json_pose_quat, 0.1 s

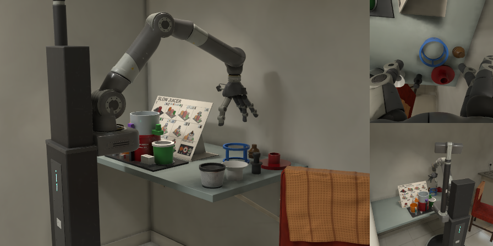R 661 -58 941, -1 0 -100, 99 15 -1, 138, tips 0 -82 175, 30 122 159, 0 80 178, -30 125 157. Base. Camera -757 -1759 1317, 55 82 -17, 83 -56 -1
{"arm": {"position": [0.661, -0.058, 0.941], "rotation": [0.007, -0.650, -0.759, 0.003], "gripper": 0.138, "thumb": [0.000, -0.082, 0.175], "index": [0.030, 0.122, 0.159], "middle": [0.000, 0.080, 0.178], "ring": [-0.030, 0.125, 0.157]}, "base": [0.000, 0.000, 0.000]}

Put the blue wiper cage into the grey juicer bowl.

{"arm": {"position": [0.672, -0.066, 0.896], "rotation": [-0.001, -0.653, -0.757, 0.002], "gripper": 0.139, "index": [0.030, 0.125, 0.157]}}
